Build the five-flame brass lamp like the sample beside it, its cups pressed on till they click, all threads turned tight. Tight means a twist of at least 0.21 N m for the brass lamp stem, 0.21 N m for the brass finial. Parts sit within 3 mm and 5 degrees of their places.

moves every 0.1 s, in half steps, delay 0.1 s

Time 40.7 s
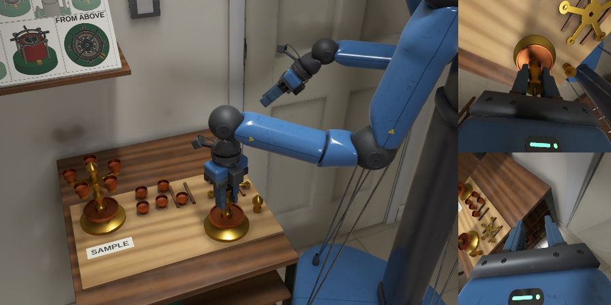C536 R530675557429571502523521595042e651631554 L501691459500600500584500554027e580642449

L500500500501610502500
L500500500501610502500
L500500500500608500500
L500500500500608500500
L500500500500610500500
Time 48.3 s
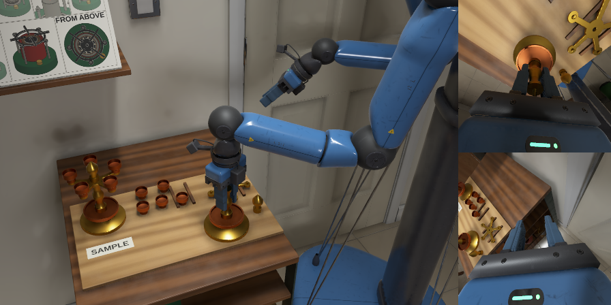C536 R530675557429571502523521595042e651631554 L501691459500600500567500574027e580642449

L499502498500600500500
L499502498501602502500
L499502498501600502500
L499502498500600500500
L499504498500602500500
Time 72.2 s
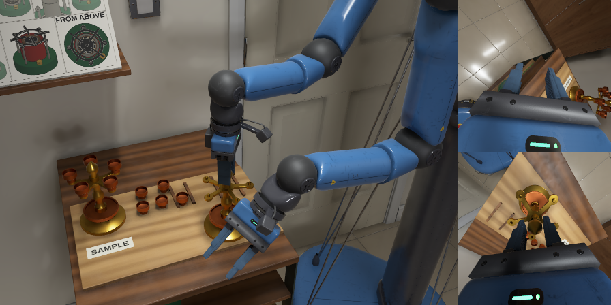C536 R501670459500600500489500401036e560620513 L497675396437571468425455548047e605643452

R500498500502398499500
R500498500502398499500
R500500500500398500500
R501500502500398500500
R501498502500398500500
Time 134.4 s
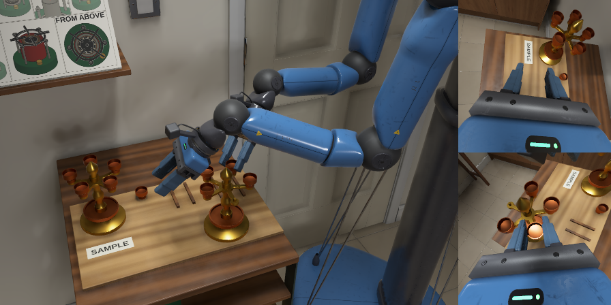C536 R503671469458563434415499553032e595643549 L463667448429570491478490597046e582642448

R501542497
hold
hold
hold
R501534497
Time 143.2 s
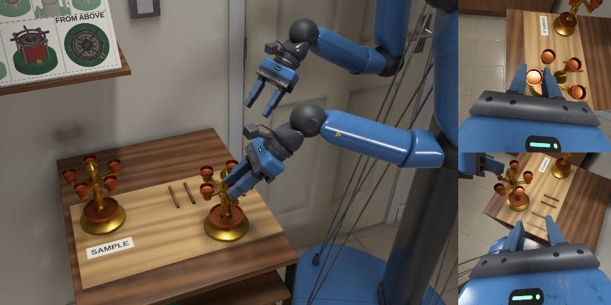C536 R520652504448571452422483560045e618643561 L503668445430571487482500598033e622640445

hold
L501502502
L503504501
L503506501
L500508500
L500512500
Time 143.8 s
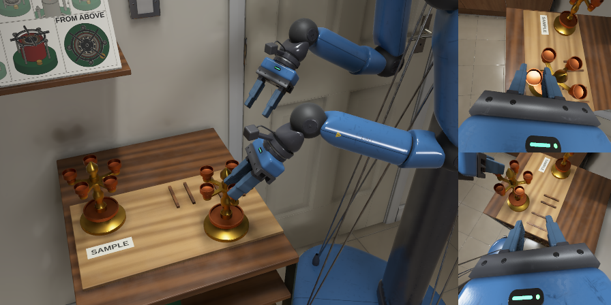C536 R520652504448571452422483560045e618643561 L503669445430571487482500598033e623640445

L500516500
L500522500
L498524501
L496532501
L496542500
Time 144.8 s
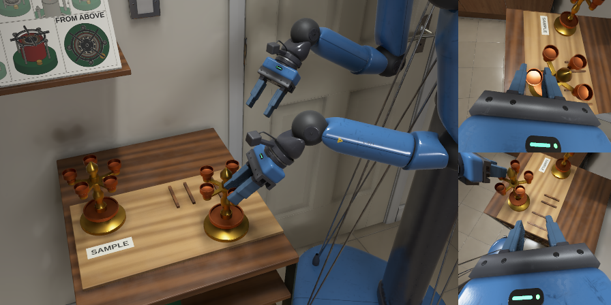C536 R521652504448570452422483560045e618642561 L503672445428568486481500598033e623639445

L500502500
L501496502
L501494502
hold
hold
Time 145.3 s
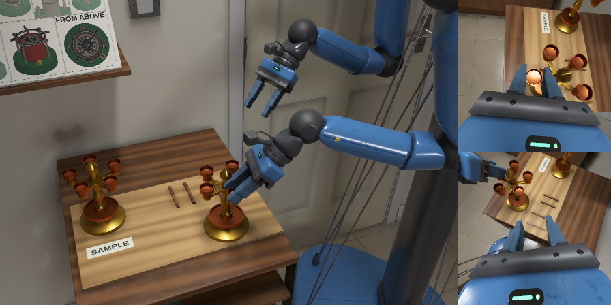C536 R520653504448571452422483560045e618643561 L503672445430571487482500598033e623640445

hold
L503494501500500500512
hold
hold
hold
hold
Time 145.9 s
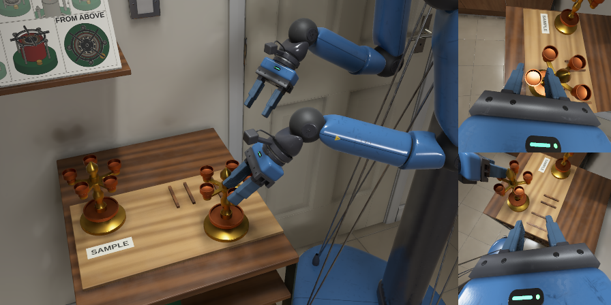C536 R520652504448571452422483560045e618642561 L503671445430570487482500598045e623640445

hold
hold
hold
L510478498
L526456494501500502500
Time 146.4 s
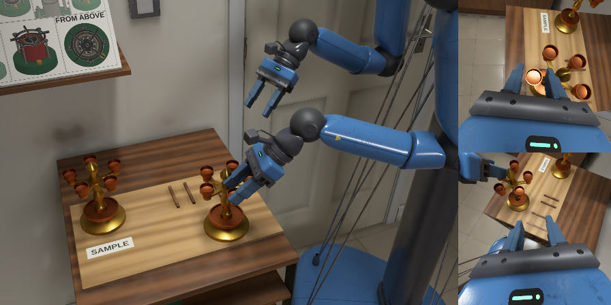C536 R520652504448571452422483560045e618643561 L503672445430571487482500598045e623640445

L549452488501498502500
L569458480501494502500
L578468464501488502500
L576480452500484500500
L560490456499482498500
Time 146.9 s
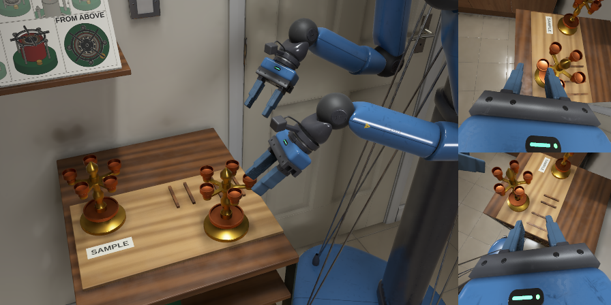C536 R520652504448571452422483560045e618643561 L518661440430570484477499597045e637634445

L540496465499484498500
L518498480
L504500494499498498500
hold
L500500500
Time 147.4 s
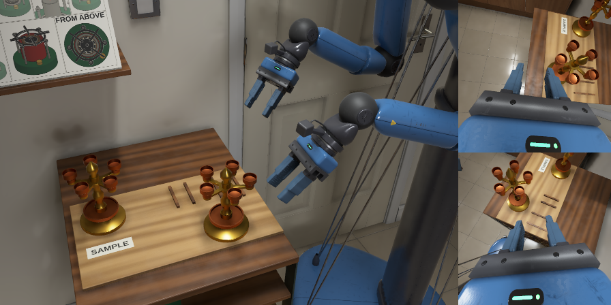C536 R520652504448571452422483560045e618643561 L527659432433571477467500594045e646629450

hold
hold
hold
L502500499
hold
hold
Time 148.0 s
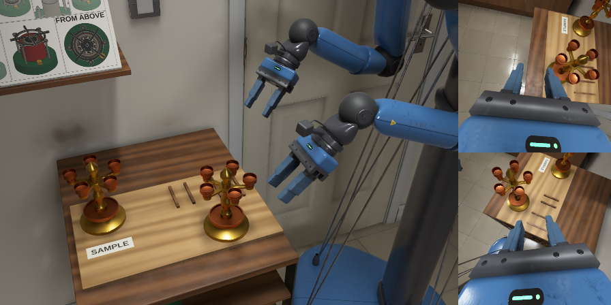C536 R520652504448571452422483560045e618643561 L528659432433571477467500594045e646629450

hold
hold
hold
hold
hold
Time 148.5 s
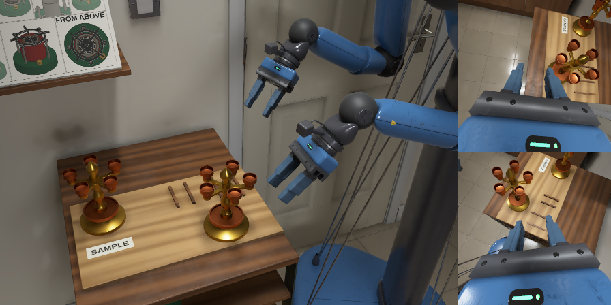C536 R520652504448571452422483560045e618643561 L528659432433571477467500594045e646629450

hold
hold
hold
hold
hold
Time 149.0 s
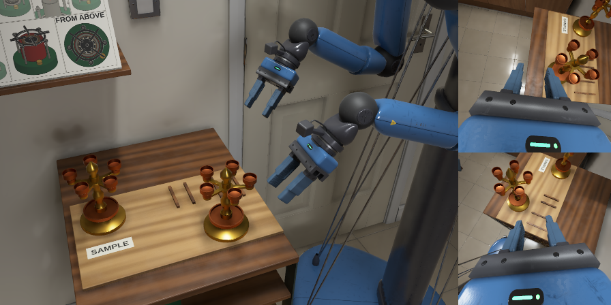C536 R520652504448571452422483560045e618643561 L528659432433571477467500594045e646629450

done
